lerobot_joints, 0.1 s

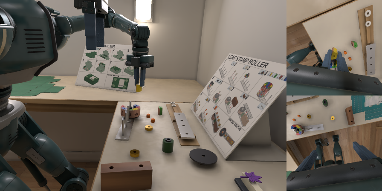R joints 125 46 -91 122 -57 97 -102, 317 -153 305, 0 0 -100, 0 -100 0, 110. L joints 111 46 -116 109 -80 75 -64, 436 198 128, 1 -1 -100, 84 -55 1, 17. Torso joints 339. Base. Camera 410 -676 328, 5 96 -28, 100 -4 3
{"right_j1.pos": 124.7, "right_j2.pos": 46.2, "right_j3.pos": -91.0, "right_j4.pos": 122.0, "right_j5.pos": -56.7, "right_j6.pos": 97.4, "right_j7.pos": -102.2, "right_grip.pos": 100, "left_j1.pos": 110.7, "left_j2.pos": 45.9, "left_j3.pos": -115.6, "left_j4.pos": 109.4, "left_j5.pos": -80.0, "left_j6.pos": 75.1, "left_j7.pos": -64.2, "left_grip.pos": 16, "t1.pos": 338.5, "forward.pos": 0.0, "left.pos": 0.0, "turn_left.pos": 0.0}

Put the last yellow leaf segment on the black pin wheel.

{"right_j1.pos": 124.7, "right_j2.pos": 46.2, "right_j3.pos": -91.0, "right_j4.pos": 122.0, "right_j5.pos": -56.7, "right_j6.pos": 97.4, "right_j7.pos": -102.2, "right_grip.pos": 100, "left_j1.pos": 109.5, "left_j2.pos": 43.4, "left_j3.pos": -114.5, "left_j4.pos": 116.7, "left_j5.pos": -82.2, "left_j6.pos": 73.7, "left_j7.pos": -65.5, "left_grip.pos": 13, "t1.pos": 338.5, "forward.pos": -0.2, "left.pos": -0.1, "turn_left.pos": 0.0}
